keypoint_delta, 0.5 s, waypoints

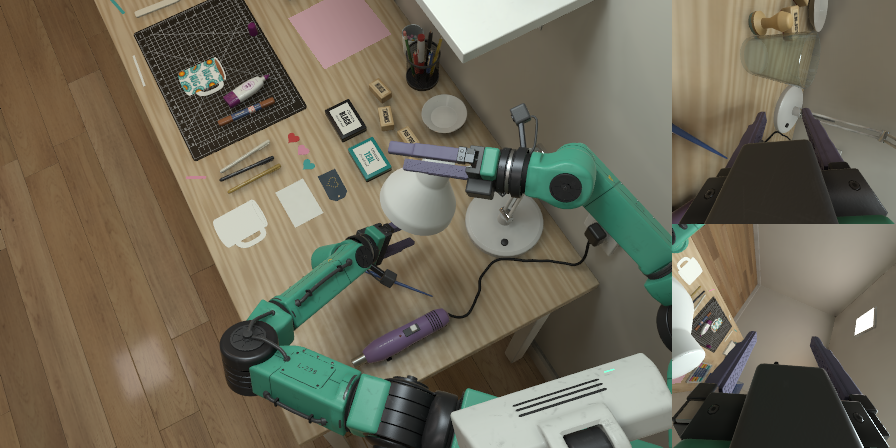R 17 874 499, -94 17 29, -23 -95 -22, 80. L 34 1322 578, 68 55 49, 32 -82 47, 53. Camera 1423, -9 91 41, 100 10 0

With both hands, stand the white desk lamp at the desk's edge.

R487524507464439480563452600 L540505495495441525507470546
